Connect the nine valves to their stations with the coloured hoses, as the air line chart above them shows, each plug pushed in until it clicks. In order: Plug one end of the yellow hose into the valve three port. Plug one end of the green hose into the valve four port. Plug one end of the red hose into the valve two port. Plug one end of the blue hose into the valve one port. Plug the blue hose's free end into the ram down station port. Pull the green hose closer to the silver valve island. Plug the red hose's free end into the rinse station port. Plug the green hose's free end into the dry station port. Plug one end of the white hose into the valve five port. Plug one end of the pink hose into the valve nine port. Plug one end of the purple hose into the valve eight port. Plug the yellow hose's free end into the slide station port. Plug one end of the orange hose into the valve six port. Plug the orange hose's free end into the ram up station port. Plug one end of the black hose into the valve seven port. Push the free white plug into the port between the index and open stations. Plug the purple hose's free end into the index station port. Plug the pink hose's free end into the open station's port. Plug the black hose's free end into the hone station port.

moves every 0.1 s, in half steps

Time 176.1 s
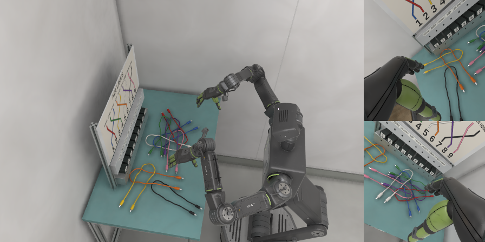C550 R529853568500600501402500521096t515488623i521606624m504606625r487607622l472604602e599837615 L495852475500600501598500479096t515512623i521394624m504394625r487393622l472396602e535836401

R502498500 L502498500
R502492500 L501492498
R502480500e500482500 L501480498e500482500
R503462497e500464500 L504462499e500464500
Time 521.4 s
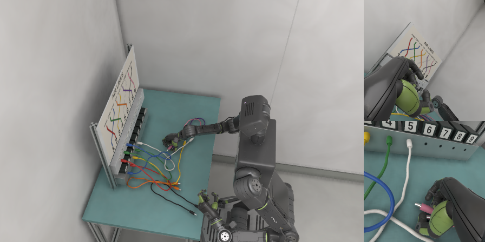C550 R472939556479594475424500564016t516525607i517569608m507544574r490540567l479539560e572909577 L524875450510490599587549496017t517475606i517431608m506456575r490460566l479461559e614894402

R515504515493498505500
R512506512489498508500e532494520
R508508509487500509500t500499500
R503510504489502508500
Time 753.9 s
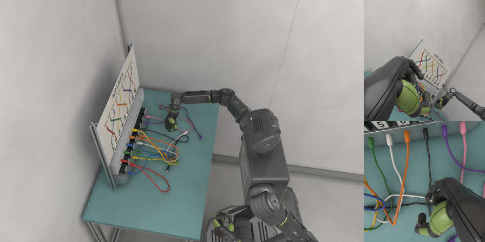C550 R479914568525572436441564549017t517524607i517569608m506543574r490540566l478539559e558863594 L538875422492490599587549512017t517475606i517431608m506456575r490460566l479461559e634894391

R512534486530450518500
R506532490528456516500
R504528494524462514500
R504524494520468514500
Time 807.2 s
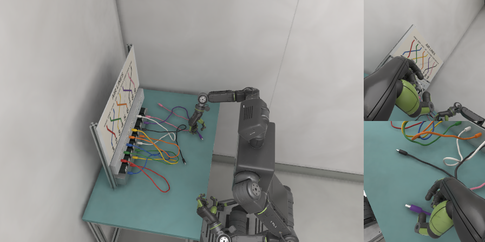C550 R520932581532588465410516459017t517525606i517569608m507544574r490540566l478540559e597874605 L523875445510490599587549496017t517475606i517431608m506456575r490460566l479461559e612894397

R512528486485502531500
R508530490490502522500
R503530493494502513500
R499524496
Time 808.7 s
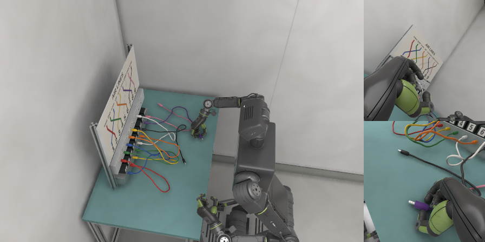C550 R521940579518589459409500460010t518529606i518564607m507544574r490540566l478540559e604881599 L523875444510490599587549496017t517475606i517431608m506456575r490460566l479461559e612894397

Rt499497501i500495501
Ri500496501
Ri500495500
Ri501495500
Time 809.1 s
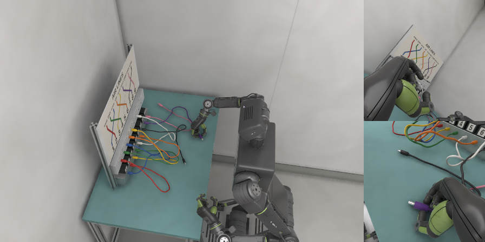C550 R521940579518589459408500460009t518528606i518558608m507544574r490540566l478540559e604881599 L523875444510490599587549496017t517475606i517431608m506456575r490460566l479461559e612894397

Ri501495500
Ri501495500
Rt499504499i500496498
R502500500t500515494i502488491m500500498r500500498l501500498
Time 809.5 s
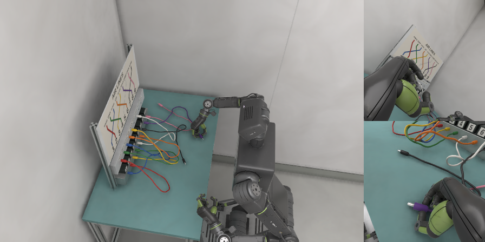C550 R521940579518589459409500460006t518528606i519554608m507544574r490540566l478540559e604881599 L523875444510490599587549496017t517475606i517431608m506456575r490460566l479461559e612894397

R502490500t502524488i505481484m500500497r500500497
R498476498t503526485i506477481l501501497
R498464498t502521488i504479485m500500497r500500497
R500456498t501516491i504482488m500500497r500500497l501500498
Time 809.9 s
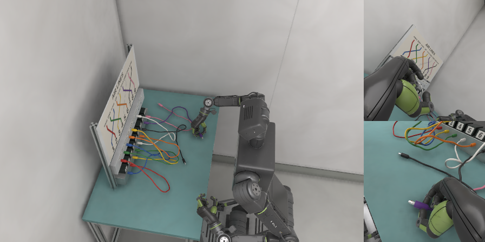C550 R521936579518589459408500460002t519533606i519555608m507544571r490540563l479540556e605879600 L523875445510490599587549496017t517475606i517431608m506456575r490460566l479461559e612894397

R500452498500498500500t500512493i503485491m500500497r500500497l500500498
R497456496t500510494i502486492m500500497r500500497l500500498
R498464498m500500497l500500498
R498480498i502486491m500500497r500501497l500501498
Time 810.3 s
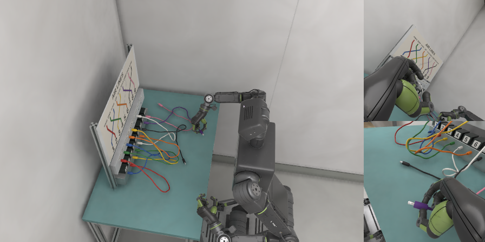C550 R521928579518589459409500459002t518533607i520556609m507544567r490540560l479540554e606875602 L523875445510490599587549496017t517475606i517431608m506456575r490460566l479461559e612894397

hold
R500498498m500500497l500501498
Rt501510494m500501498r499501499
hold
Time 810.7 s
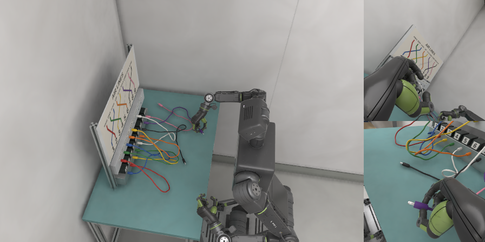C550 R521926579518589459409500459002t518533607i519556609m507544563r490541557l478542551e606875602 L523875445510490599587549496017t517475606i517431608m506456575r490460566l479461559e612894397

R498498498500500498500
R500488498493502493500r500501499
R502478500486502488500
R502468500481502483500
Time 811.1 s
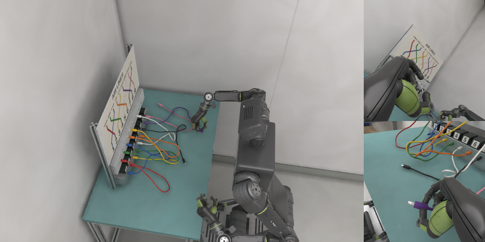C550 R521924579521587455408501460003t518533607i519556609m507545563r490542556l478542551e605874603 L523875445510490599587549496017t517475606i517431608m506456575r490460566l479461559e612894397

R504460499476504478500
R506452497471504473500
R507442497464502470500e475478517
R509432496459502465500
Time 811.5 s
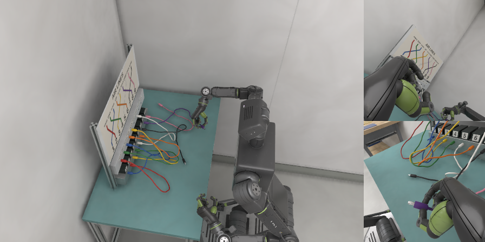C550 R524913578535568436408510461003t518533607i519556609m507545563r490542556l478542551e601870606 L523875445510490599587549496017t517475606i517431608m506456575r490460566l479461559e612894397

R507424493456500461500t502511493i503484489r500501500
R500412490456498459500
R488408490460500459500t502514491i504482487
R466414490470506459500t502516490i505480486
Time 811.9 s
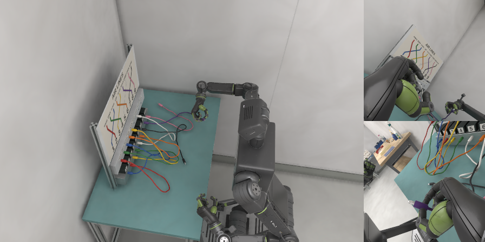C550 R524893576549532419413524456003t519533607i518556609m507545563r490543556l478542551e593868609 L523875445510490599587549496017t517475606i517431608m506456575r490460566l479461559e612894397

R443424488480510459500t501516490r500501499
R426448487492518455500t500511493i503484490m500500499l500501499
R419474489503524453500t500509494i503486491
R416490487512526453500t500511494i503485490
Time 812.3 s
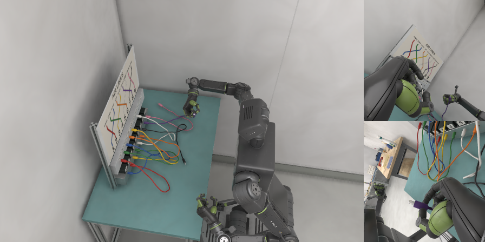C550 R509881573545509411420549465003t519533607i519556609m507545562r490544555l478542550e581869609 L523875445510490599587549496017t517475606i517431608m506456575r490460566l479461559e612894397

R416496487518528454500t501514492i504482488
R417502489524530455500t501516490i504480485l500499501
R419506489529532458500t502519488i505478483
R423508490531534462500t502521486i506476481m500500501
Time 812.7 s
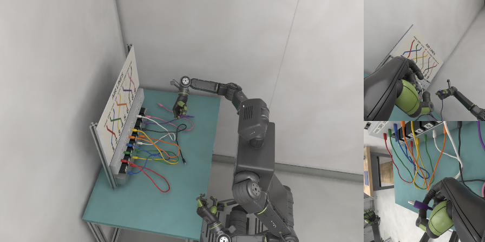C550 R491882571529512405436577491002t519533606i519556609m507545562r490544555l478542551e568868608 L523875445510490599587549496017t517475606i517431608m506456575r490460566l479461559e612894397

R425508492536536463500t502523484i506475479
R427510491538536466500
R429512493542538472500
R431514492544540475500t502522485
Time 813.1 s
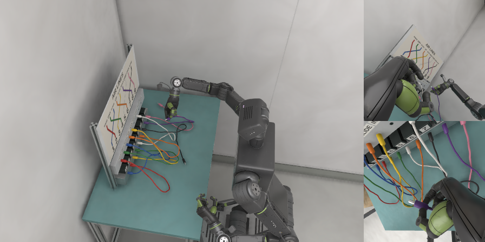C550 R474886570508535407460587529002t519534606i519556609m507545563r490544555l478542551e555864606 L523875445510490599587549496017t517475606i517431608m506456575r490460566l479461559e612894397

R432514494545540481500
R432516494548540487500
R434518494551540490500
R436518494552540496500
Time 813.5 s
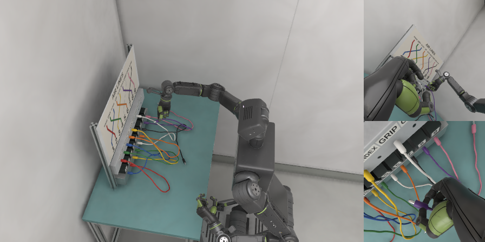C550 R458891570488566425484573567002t520534606i519556609m507545563r490544555l478542551e541860600 L522875445510490599587549496017t517475606i517431608m506456575r490460566l479461559e612894397

R440516495551540501500
R446516496552538505500
R450514495552534507500
R458512496547528510500
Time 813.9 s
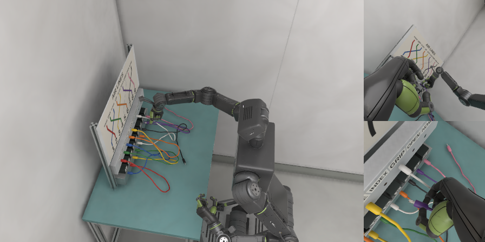C550 R445895571470587461504542591002t520534606i519556609m507545563r490544555l478542551e529858591 L522875445510490599587549496017t517475606i517431608m506456575r490460566l479461559e612894397

R464512494543524512500
R473510495537520513500t501521486
R479508496529516513500
R484506499522512510500m500500499
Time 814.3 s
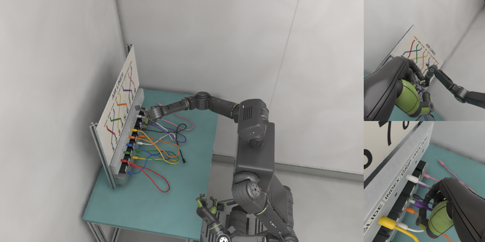C550 R437897571458590492516516597002t520534606i519556609m507545563r490544555l478542551e522859583 L522875444510490599587549496017t517475606i517431608m506456575r490460566l479461559e612894397

R487504498518508509500t500516490i505478484l500501499
R494500499t499512492i504482487m500501498r499501498
Rt499508495i503485490r499500499
R502498500500500500500
